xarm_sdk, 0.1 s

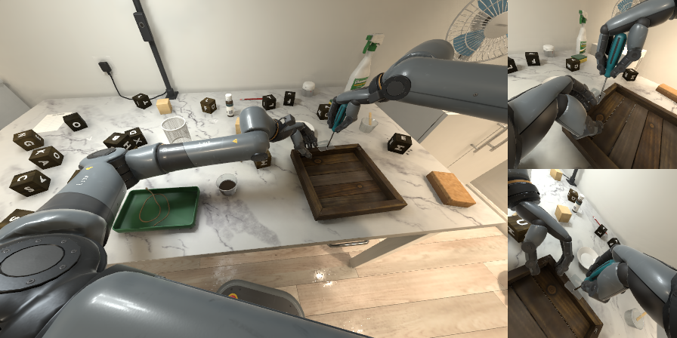R 613 -141 129, -1 -1 -100, 77 64 -2, 1, tips 25 36 122, 25 62 125, 6 45 118, -14 43 56. L 560 -73 65, -14 -71 -69, -98 22 -3, 34, tips 17 -22 124, 26 -72 125, 6 -72 124, -15 -73 121. Base. Head 13 50. Camera 121 18 442, 64 14 -76, 22 -98 0
right.set_servo_cartesian([612.5, -140.8, 129.1, -179.1, 0.3, 129.9])
right.set_gripper_position(8)
right.move_thumb(25.2, 36.0, 121.8)
right.move_index(24.8, 61.9, 125.5)
right.move_middle(5.6, 44.8, 118.2)
right.move_ring(-13.6, 43.2, 56.2)
left.set_servo_cartesian([559.6, -73.0, 65.4, -177.8, -46.4, -104.2])
left.set_gripper_position(302)
left.move_thumb(16.7, -21.5, 123.5)
left.move_index(25.8, -72.2, 124.5)
left.move_middle(5.6, -72.1, 124.5)
left.move_ring(-14.9, -73.0, 120.9)
base.move(0.0, 0.0, 0.0)
head.move(12.6, 49.6)

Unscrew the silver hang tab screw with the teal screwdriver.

right.set_servo_cartesian([617.4, -143.9, 120.0, -178.8, 0.0, 155.9])
right.set_gripper_position(5)
right.move_thumb(22.6, 52.2, 115.8)
right.move_index(23.8, 46.8, 120.3)
right.move_middle(5.6, 45.0, 118.2)
right.move_ring(-13.5, 43.2, 56.2)
left.set_servo_cartesian([561.4, -73.5, 54.4, -179.9, -46.7, -102.5])
left.set_gripper_position(306)
left.move_thumb(17.0, -20.9, 123.7)
left.move_index(26.0, -72.1, 124.5)
left.move_ring(-14.9, -78.0, 122.8)
